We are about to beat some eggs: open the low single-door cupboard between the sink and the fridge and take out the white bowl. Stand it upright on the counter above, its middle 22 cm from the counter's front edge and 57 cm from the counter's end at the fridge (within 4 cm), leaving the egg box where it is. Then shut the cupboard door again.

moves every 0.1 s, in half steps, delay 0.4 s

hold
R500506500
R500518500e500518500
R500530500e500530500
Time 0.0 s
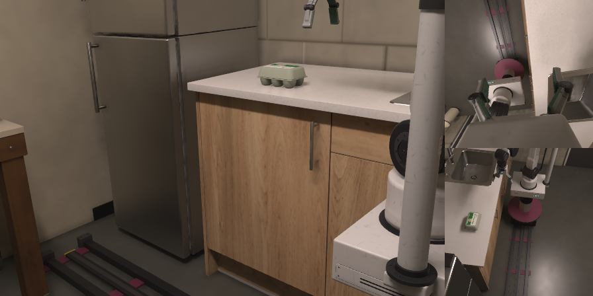C519 R572526594500600500568500573126e613470473

R500532500e500536500
R500520500e500524500
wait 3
R498506499502502501497
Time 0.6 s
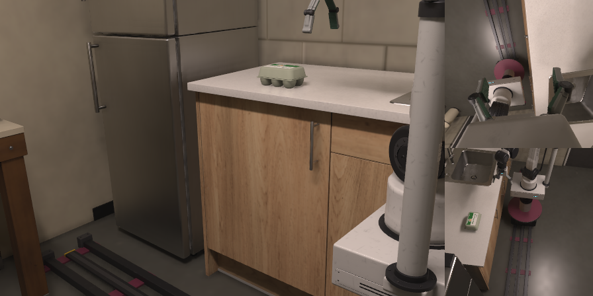C519 R572530594500600500568500573126e613474473

R496512500503506499491
R490526502506514501500
R485540504509522500489
R479556503513530500500
R472568502517536502487
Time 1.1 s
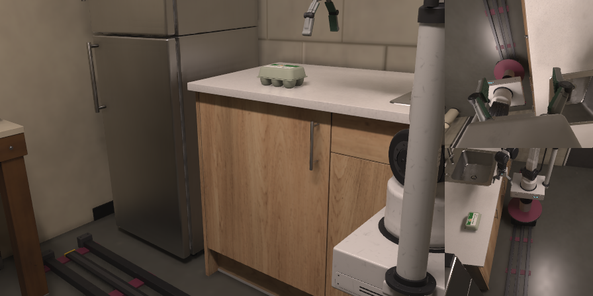C519 R572531594500600500568500573124e613475473

R470576503520540501500
R467580504521544502486
R467582504521544502500
R467582504521544502487
R469582505520544501500
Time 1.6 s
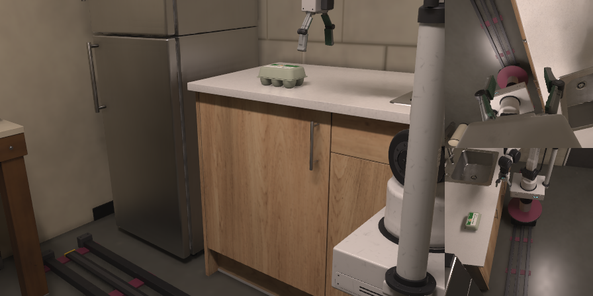C519 R568542595501600509581494559098e615476471

R469582505520546501489
R472584507521546502500
R477584507521546502494
R485586508521544502500
R490586511521544502496
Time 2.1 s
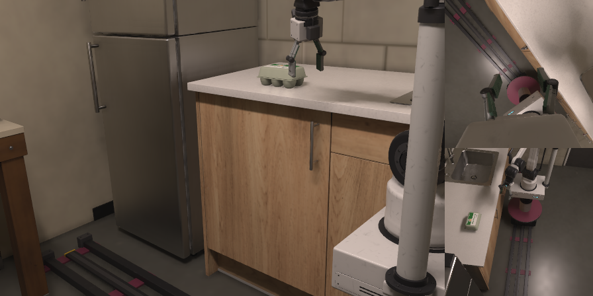C519 R562559596506597523595488529077e617476470

R496588513521544502500
R500588513521546502497
R504588515520546501500
R504588515520546501496
R504588515520544501500
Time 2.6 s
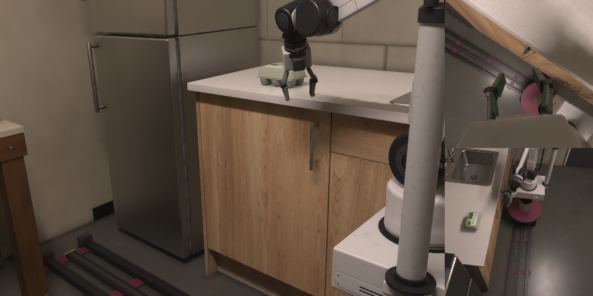C519 R558579598515592536599487491063e613475479

R504588515520544501497
R503586512520544501500
R503582512520544501500
R504572511517538502500
R502560510513532502500
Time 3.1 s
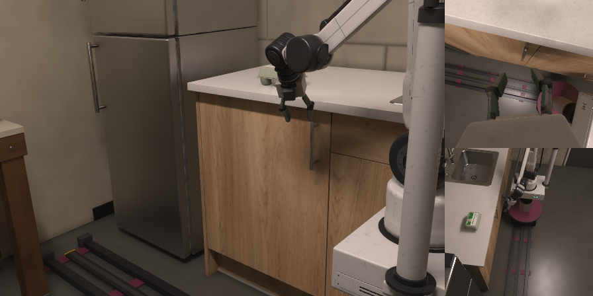C519 R558596601526587542591491460054e605475490

R504544506509522500500
R500530504506514501497
hold
R500506500502504501500
hold
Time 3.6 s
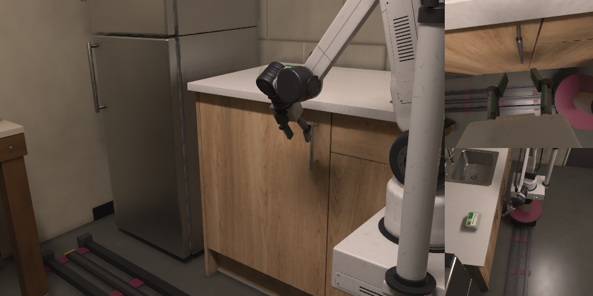C519 R559612604538582543576499435053e590479508

R500500500
hold
hold
hold
hold
R505508503
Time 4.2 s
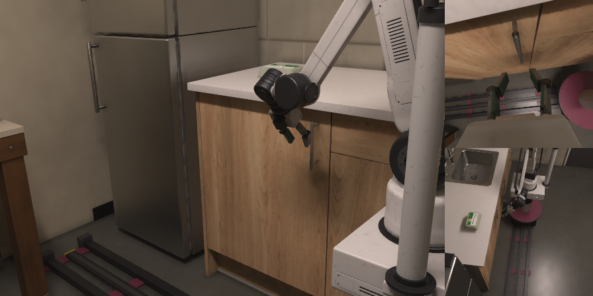C519 R559614604540581544574500432050e588480510

R512518508497500501494
R525536517496500505500
R536552526493500505489
R544564533493500505500
R545566535493500505492
R541558534496500505500
R533546529496500503497
R523530522
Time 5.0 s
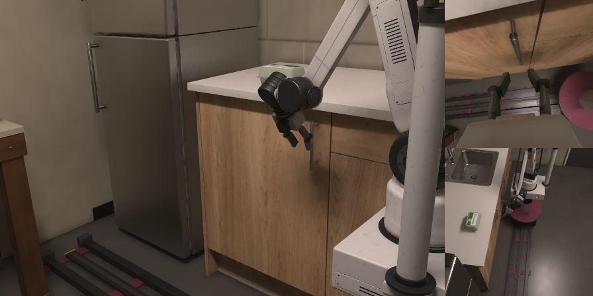C519 R562619606538582542574500432038e587481514

R514518513
R507510508
hold
R502502501
R501500498500500500472
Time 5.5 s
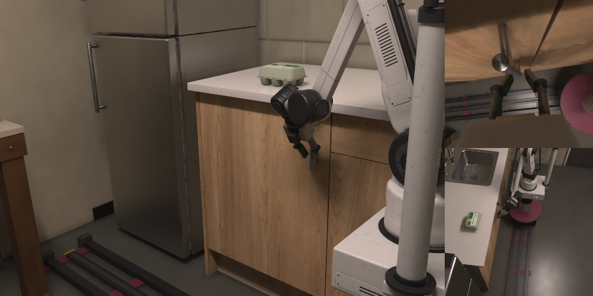C519 R571631613536585539574500432028e585486527

hold
hold
hold
hold
hold
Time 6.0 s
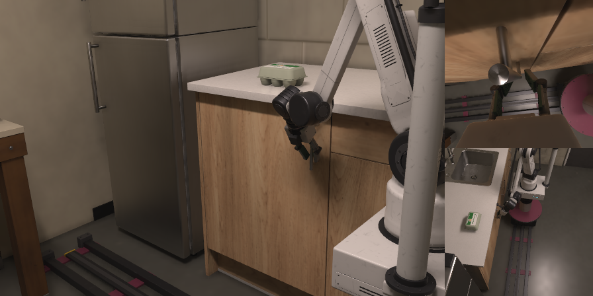C519 R571632614536585539574500432020e584487528

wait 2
R497500496
R493498492500502500500
R477498478500504500500
R459498465500506500500
R433498445500508500500
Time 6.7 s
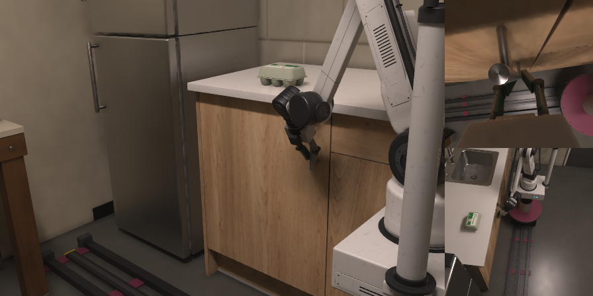C519 R571632614536585539574500433013e584487528

R415500432500510500500
R397500423500510500500
R388500423499512502500
R382500427499512502500
R379500430501512503500
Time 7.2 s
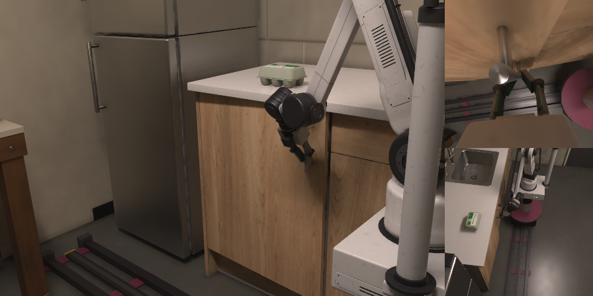C519 R562632606538585537570500429013e580487525

R376500435502512501500
R373500440502512501500
R371500446500512500500
R368500451499512502500
R365500457499512502500
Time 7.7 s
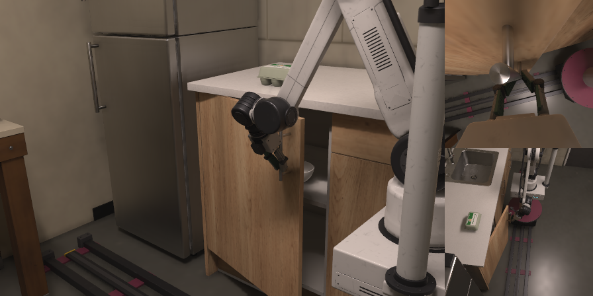C519 R541632592541585534564500423013e571488521

R365500463499512502500
R362500468500512500500
R361500475502512501500
R360500481502512501500
R360500485501512503500
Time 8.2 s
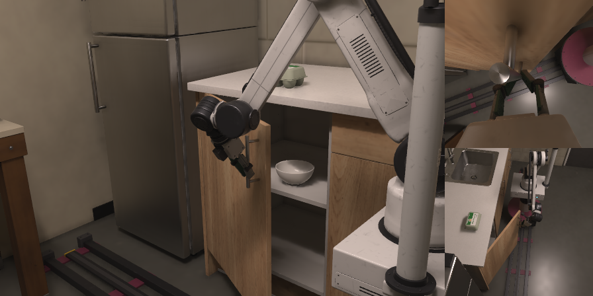C519 R511632580545585529555499417013e555495517

R359500492499512502500
R359500498499512502500
R358500504500512500500
R360500510502512501500
R360500514502512501500
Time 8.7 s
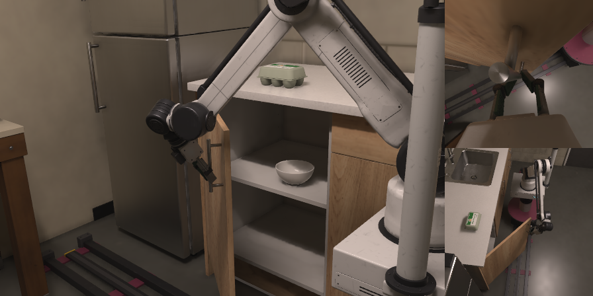C519 R482632576547585524546500411013e540506518

R363500520502512501500
R376500522500510500500
R391500523501508503500
R421500517501506503500
R447500512
